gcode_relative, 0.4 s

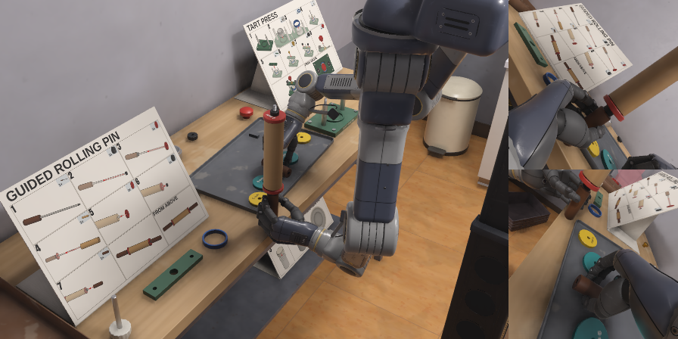R 493 -74 22, 1 12 -99, 6 99 12, 23, tips 15 28 124, 24 65 125, 6 66 125, -10 40 64, -21 39 58. L 386 99 66, 88 -45 13, -44 -89 -11, 20, tips 15 -28 125, 21 -64 126, 5 -63 125, -12 -61 121, -28 -59 108. Base. Camera -273 969 904, 52 -64 -57, -77 -64 0

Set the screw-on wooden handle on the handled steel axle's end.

T1 G91 G1 X0.0 Y0.1 Z40.0 A0.0 B0.0 C0.0 S7.4
T1 M100 (index) -1.0 -2.7 -1.3
T1 M100 (middle) 0.1 -1.8 -1.2
T1 M100 (ring) 0.1 0.2 -2.7
T1 M100 (little) 0.0 1.0 -1.8
T2 G91 G1 X0.0 Y0.0 Z0.0 A0.0 B0.0 C0.0 S5.2
